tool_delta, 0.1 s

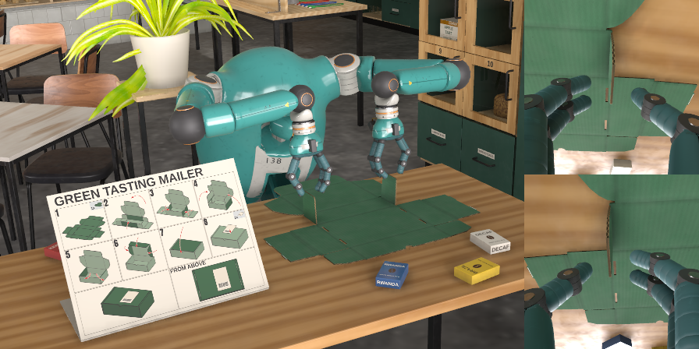R 88 732 1904, 7 99 -13, 90 -1 43, 38, tips 0 -29 145, 12 26 147, -12 26 147. L 313 732 2010, 6 99 -12, 90 0 43, 40, tips 0 29 146, 12 -29 147, -12 -29 147. Base. Camera 1608, -2 34 94, 100 5 0

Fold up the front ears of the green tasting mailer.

R463490489497499500528t500486500i500515500m500514500 L462510488503499500525t500513500i500487500m500487500 B500500500
